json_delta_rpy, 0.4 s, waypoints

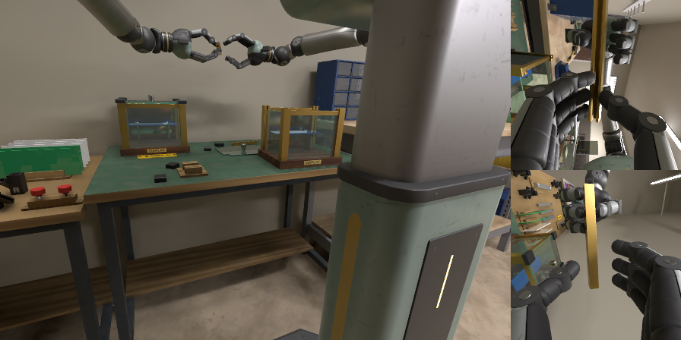R 677 16 1179, -1 100 0, 1 0 100, 37, tips 0 -28 144, 23 27 146, 0 27 146, -23 26 146. L 622 88 1175, 1 -100 0, 2 0 100, 7, tips 0 12 144, 23 -10 146, 0 -13 147, -23 -11 146. Base. Camera -324 355 1027, 87 -40 -29, -41 -91 3

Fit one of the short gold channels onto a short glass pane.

{"right": {"position": {"x": -15.1, "y": 10.8, "z": -0.7}, "rotation": {"roll": -9.8, "pitch": 1.8, "yaw": -15.6}, "grip": 0.30, "thumb": {"thumb_x": 0.0, "thumb_y": -0.5, "thumb_z": 0.1}, "index": {"index_x": 0.0, "index_y": 0.4, "index_z": 0.1}, "middle": {"middle_x": 0.0, "middle_y": 0.4, "middle_z": 0.1}, "ring": {"ring_x": 0.0, "ring_y": 0.4, "ring_z": 0.1}}, "left": {"position": {"x": 0.2, "y": 0.3, "z": 0.0}, "grip": 0.00, "thumb": {"thumb_x": 0.0, "thumb_y": -22.3, "thumb_z": -11.7}, "index": {"index_x": 0.0, "index_y": 10.9, "index_z": -4.7}, "middle": {"middle_x": 0.0, "middle_y": 19.7, "middle_z": -9.8}, "ring": {"ring_x": 0.0, "ring_y": 13.2, "ring_z": -5.9}}, "base": {"forward": 0.1, "left": 0.0, "turn_left": 0.0}}
